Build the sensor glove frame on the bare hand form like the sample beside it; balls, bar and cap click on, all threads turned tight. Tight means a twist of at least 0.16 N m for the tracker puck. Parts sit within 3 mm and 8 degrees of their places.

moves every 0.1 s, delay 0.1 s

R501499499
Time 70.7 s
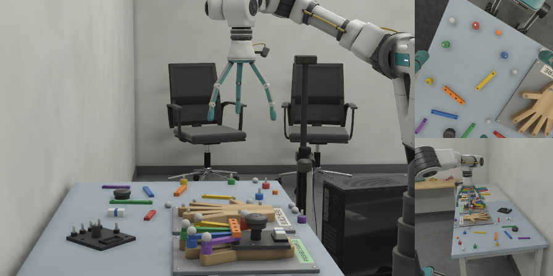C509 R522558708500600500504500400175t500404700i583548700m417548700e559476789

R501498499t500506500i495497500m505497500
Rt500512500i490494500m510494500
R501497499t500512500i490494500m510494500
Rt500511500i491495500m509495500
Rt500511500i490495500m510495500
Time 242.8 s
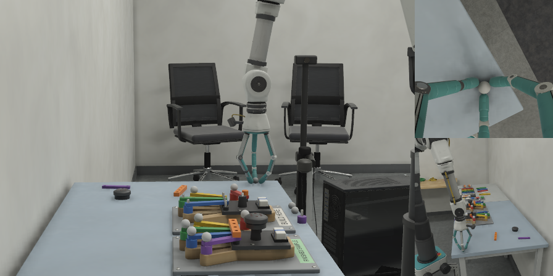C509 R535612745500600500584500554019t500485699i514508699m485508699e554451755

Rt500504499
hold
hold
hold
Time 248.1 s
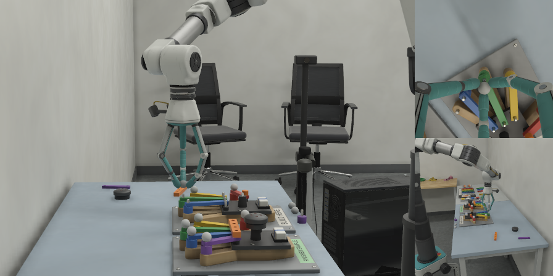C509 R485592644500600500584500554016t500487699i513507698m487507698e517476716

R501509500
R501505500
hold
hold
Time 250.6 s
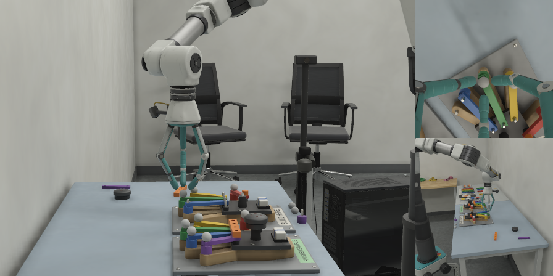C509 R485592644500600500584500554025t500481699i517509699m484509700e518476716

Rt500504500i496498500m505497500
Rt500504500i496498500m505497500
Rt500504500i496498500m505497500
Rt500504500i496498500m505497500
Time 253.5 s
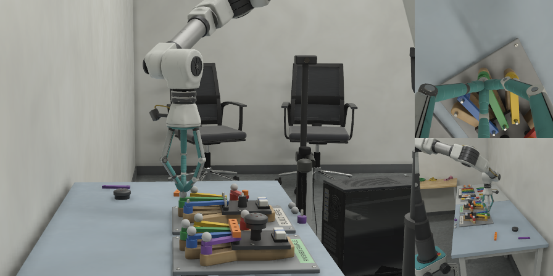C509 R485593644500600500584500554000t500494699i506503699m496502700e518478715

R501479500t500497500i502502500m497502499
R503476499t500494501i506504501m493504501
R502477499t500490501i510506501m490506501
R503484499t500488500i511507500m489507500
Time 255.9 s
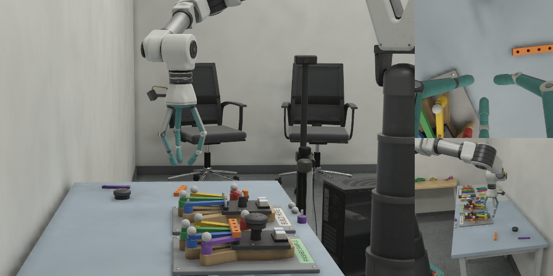C509 R482585686500600500574500568034t500477700i520512699m480512699e501474764

B493492504
hold
hold
hold
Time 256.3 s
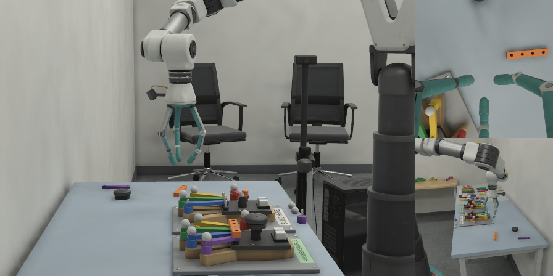C509 R482585687500600500573500568034t500477700i520512699m480512699e501474765

hold
hold
R499500503
hold
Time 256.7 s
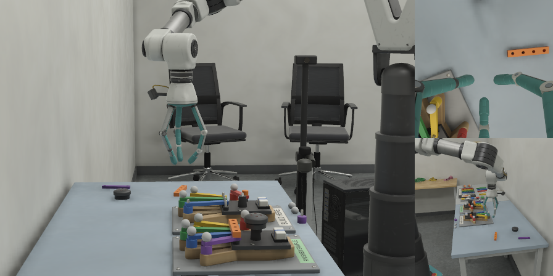C509 R482585687500600500573500568034t500477700i520512699m480512699e501474765

hold
hold
hold
R508498496500499500500
R517498490500497500500
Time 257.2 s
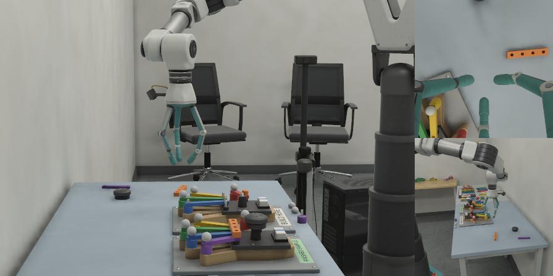C509 R482585687500600500573500568034t500477700i520512699m480512699e501474766

R530499482500494500500
R541499475500491500500
R551499469500489500500
R556498465500488500500
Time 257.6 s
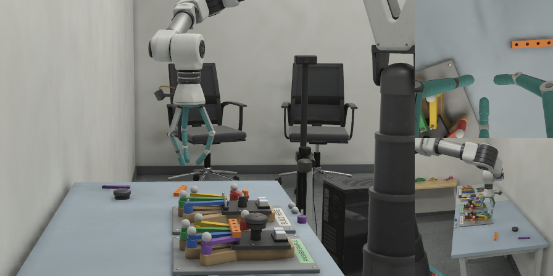C509 R491585681500600500568500573034t500477700i520512699m480512699e500477761

R559498463500488500500
R560499463500487500500
R561499463500487500500e496514462
R561499464500487500500
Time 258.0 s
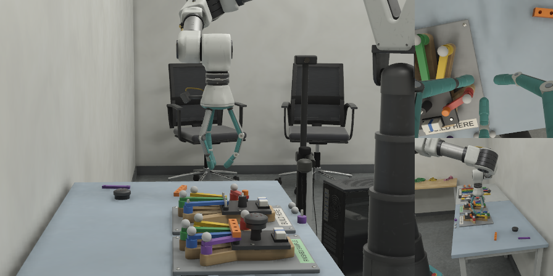C509 R508585671500600500558500581034t500477700i520512699m480512699e499481753

R560498463500487500500
R561499464500488500500
R560499463500488500500
R560500463500487500500
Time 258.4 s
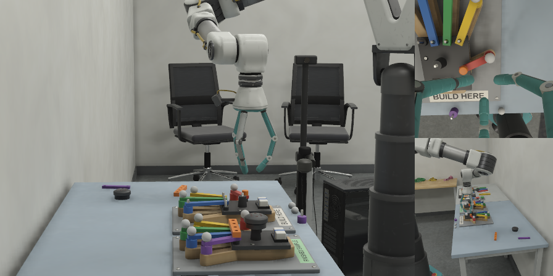C509 R528585658500600500545500589034t500477700i520512699m480512699e498486738

R559506464500487500500
R556514466499488500500e514519449
R546527473500491500500e516521458
R534536480500493500500
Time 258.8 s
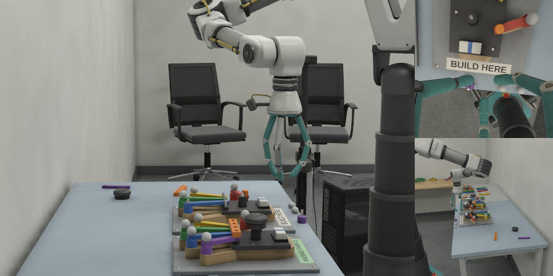C509 R548587646500600500532500595034t500477700i520512699m480512699e502493719

R520537489
R510531495499498500500
R503518499
hold
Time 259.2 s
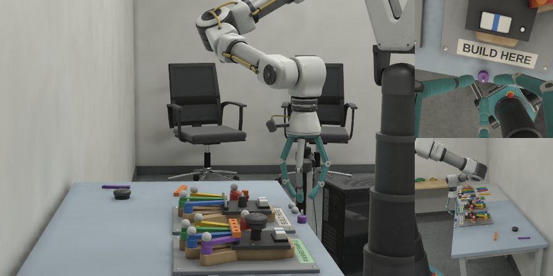C509 R556599641500600501526499597034t500476700i520512699m480512699e507500710

R501501500
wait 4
R501499500
hold
hold
R501506500
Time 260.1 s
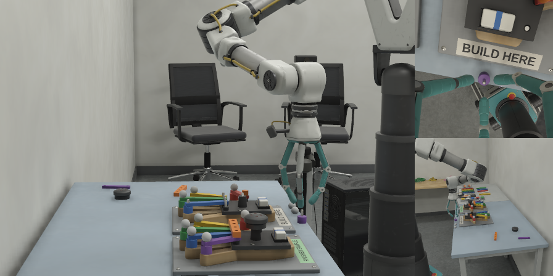C509 R556601641500600500526500597034t500476700i520512699m480512699e508501711

R501513500
R502519501
R502520500
R502519500
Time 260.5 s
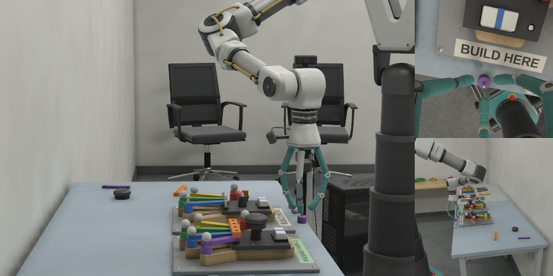C509 R557606641500600500526500597034t500476700i520512699m480512699e509504710

R501517500
R502512500
hold
hold
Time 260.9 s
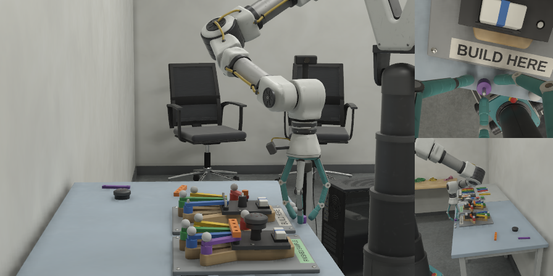C509 R557611641500600500526500597034t500476700i520512699m480512699e511506710

R501499500t500503500i498499500m501499500
Rt500506500i496498500m503498500
hold
Rt500505500i496498500m503498500
Ri496498500m503498500
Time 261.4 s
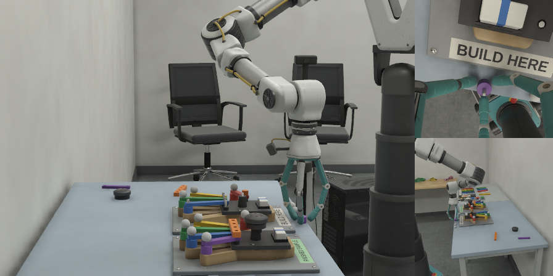C509 R557611641500600500526500597025t500482700i517510699m483510699e511506710

Ri497498500m503498500
Rt500504499i496497499m504498499
Rt500507498i494496498m506496498
Rt500506498
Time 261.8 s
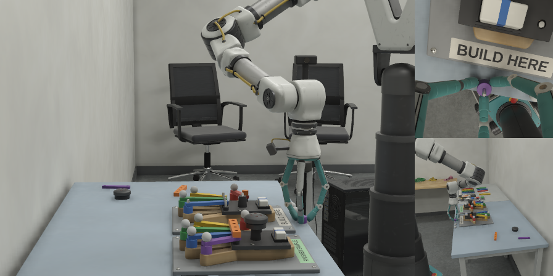C509 R557611641500600500526500597019t500485700i514508699m485509699e511506710

Ri493496497m506496498
hold
hold
R501490500i494496498m507497498
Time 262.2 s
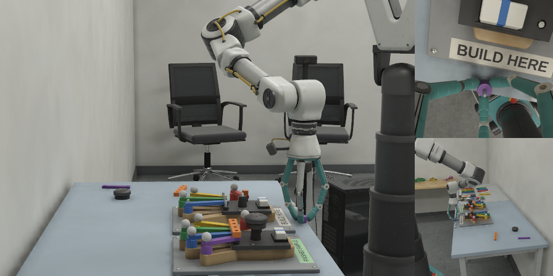C509 R557611641500600500526500597018t500486699i513508699m485508699e511506710

R500480500
R494465498500498500500
R486456496501497500500
R470455491501494500500
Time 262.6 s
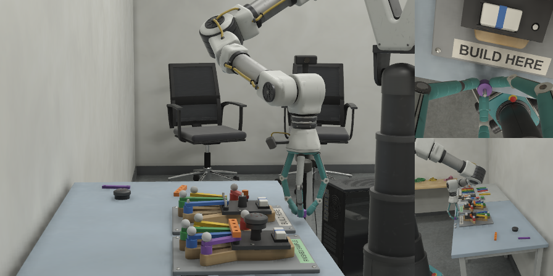C509 R556606641500600499525500597018t500486699i513508699m486508699e509504711

R456460486500491500500
R443471482500488500500
R436481480500487500500
R434490479500487500500
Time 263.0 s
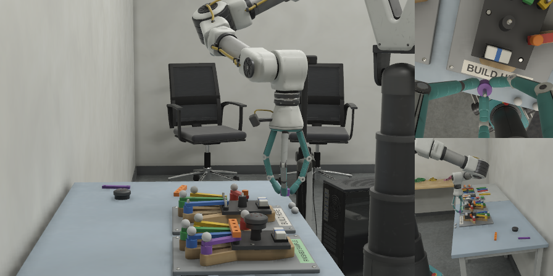C509 R543593637500600500516500599018t500486699i513508699m486508699e504495713

R433496479500487501500
R433499479500486501500
R434500480500486501500
R437502480499487500500i493497498
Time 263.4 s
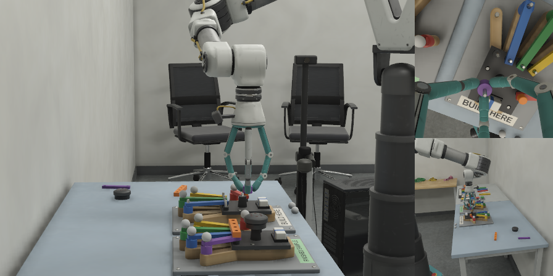C509 R520591630500600500501500600018t500486699i514508699m486508699e502490712

R442504482499488501500
R455508487499491501500
R471510491500494501500
R485507496500497501500
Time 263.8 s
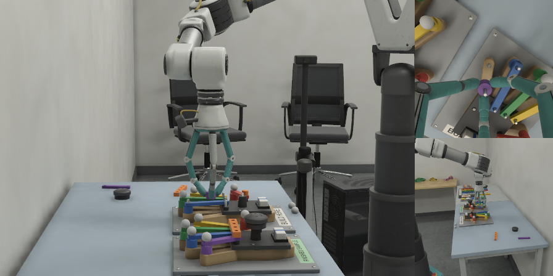C509 R500592623501600500487500599018t500486699i513508699m486508699e503490707

R495503498
hold
hold
hold
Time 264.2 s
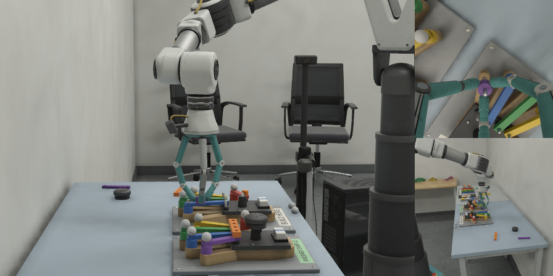C509 R496594622500600500484500599018t500486699i513508699m486508699e504490705

R502505501
R502510501
R502515501
R501515501
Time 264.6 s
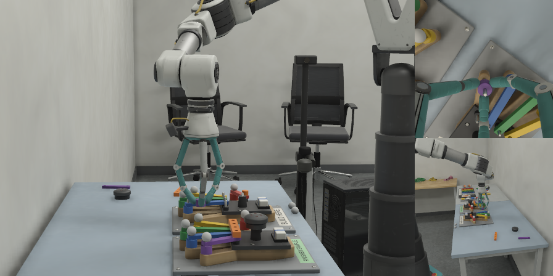C509 R496597622500600500484500599018t500486699i513508699m486508699e504491705

R502513501
R502510501t500504499i492497498m508497498
hold
hold
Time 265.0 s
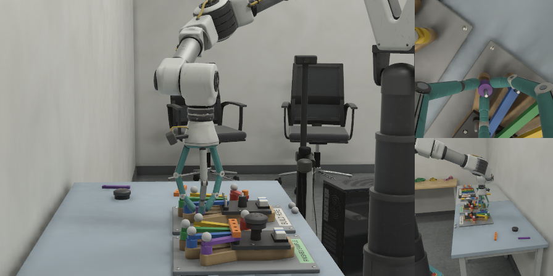C509 R496601622500600500485500599018t500487699i513509699m486509699e506493704

hold
R501499500i493497498m506498498
Rt500502500i494498498
hold
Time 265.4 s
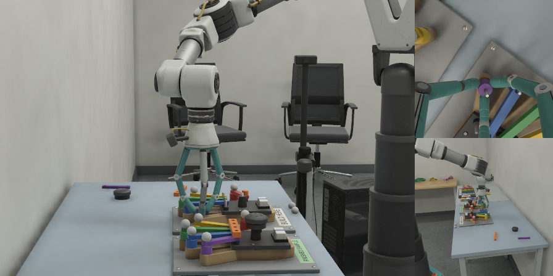C509 R496602622500600500484500599018t500487699i513509699m486509699e506494704

R501500500i495498498m505498498
R501503500t500502500i496498499m504499499
R501504500t500501500i498499500m502499500
Rt500500499i499500500m501500500
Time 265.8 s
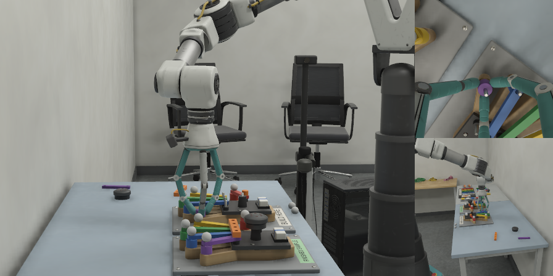C509 R496602622500600500484500599019t500486700i514509699m486509699e506494704

Rt500499500i501501500m499500500
Rt500498500i501501500m499501500
Rt500498500i502501500m498501500
Rt500497500i503502500m498502500
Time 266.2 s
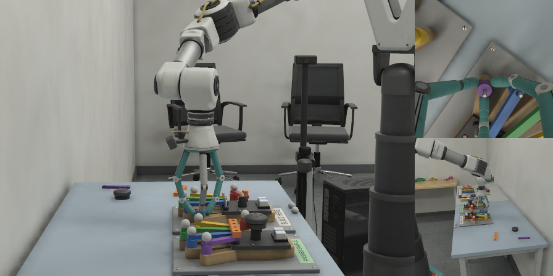C509 R496603622500600500484500599022t500484700i515510700m484509699e506495704

Rt500493500i505503500m495503500
Ri504502500
Rm498501500
Ri501500500
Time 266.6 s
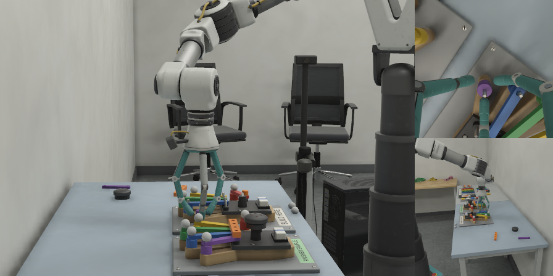C509 R496603622500600500484500599034t500477700i520512700m480512699e506495704

R502494501m500499500
R502485501
R498474506t500499500i501500500m499500500
R492464515
R484464529500502500500
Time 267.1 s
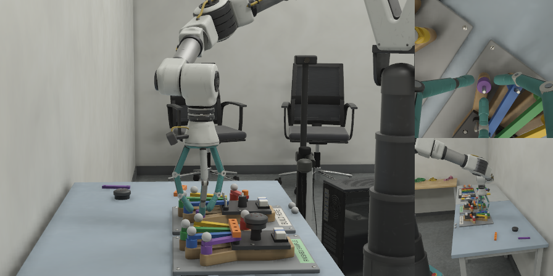C509 R496600623500600500484500599034t500477700i520512700m479512699e505493705

R475472545500503500500
R469483555500503500500
R466492561500503499500
R465497562500504499500
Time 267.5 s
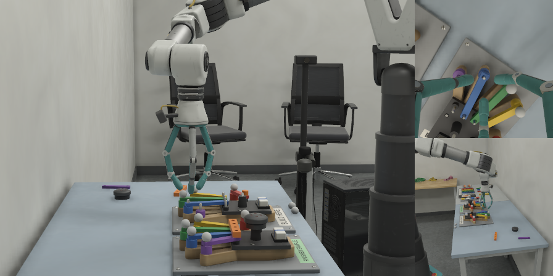C509 R487590637499600500487500599036t500476700i521512700m479512699e498486723

R464499562500504500500e495488550
R464499561500504500500
R465499562501503500500
R465498562500504500500
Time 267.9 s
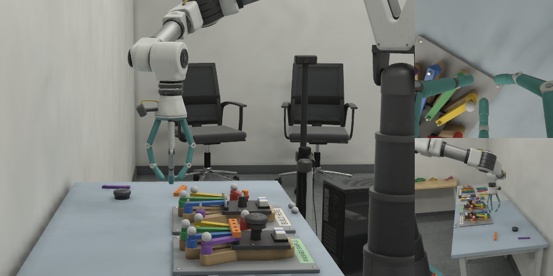C509 R474590658500600499492501600036t500476700i521512700m479512699e497482740

R465498562500504500500
R464498562500504500500
R465498562500504500500
R465499562
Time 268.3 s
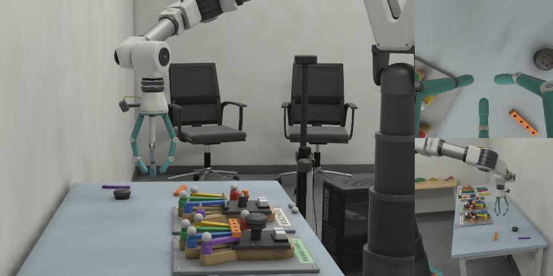C509 R462590679500600500496500600036t500476700i521512700m479512699e498479754

R464498562500504501500
R464498562
R464498562501504500500
R465499562501504500500
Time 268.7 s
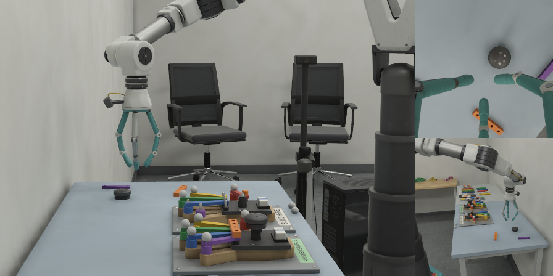C509 R449590700500600500500500600036t500476700i521512700m479512699e500477763

R465501561500504500500
R468508557500503501500
R472520549500503501500
R480528536
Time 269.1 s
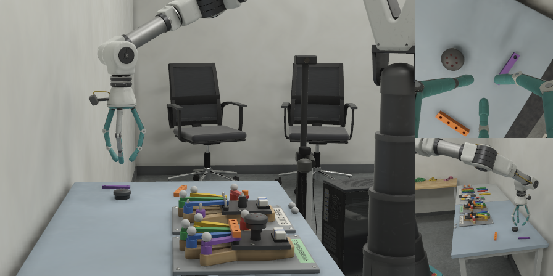C509 R438591717500600500504500600036t500476700i521512700m479512699e502476767

R489529520
R497522508
R501512502
hold
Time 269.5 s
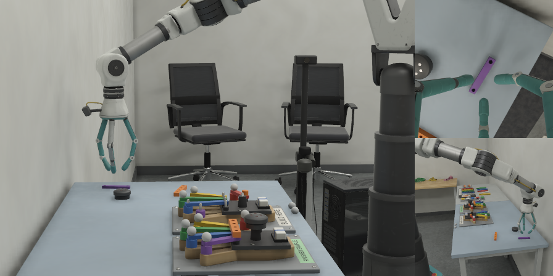C509 R432601727500600500506500600036t500476700i521512700m479512699e502483763

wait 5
R502497500
hold
hold
R502497500
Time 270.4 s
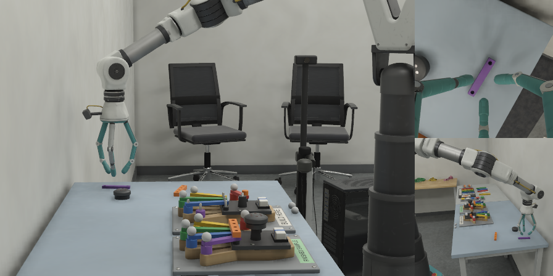C509 R432602727500600500506500600036t500476700i521512700m479512699e502483763

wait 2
R503504500
R503511499
R504518499
R503519499
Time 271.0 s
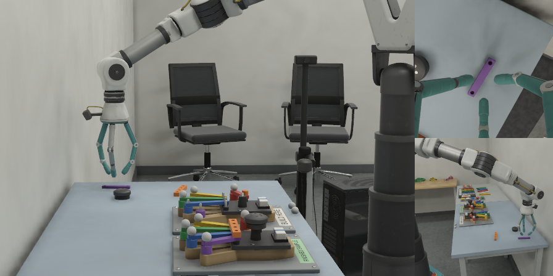C509 R432603727500600500506500600036t500476700i521512700m479512699e502484762

R503518500
R503516500
R502510500
R502504500
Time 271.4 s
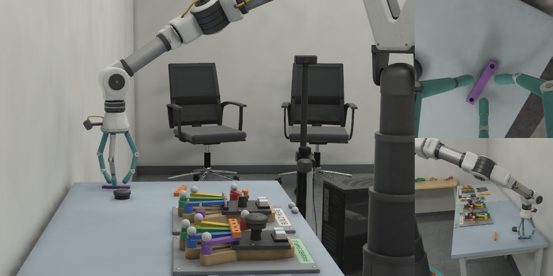C509 R433610727500600500506500600036t500476700i521512700m479512699e503489759

hold
Rt500503500i497498500m502499500
Rt500506500i495497500m504498500
Rm504498500
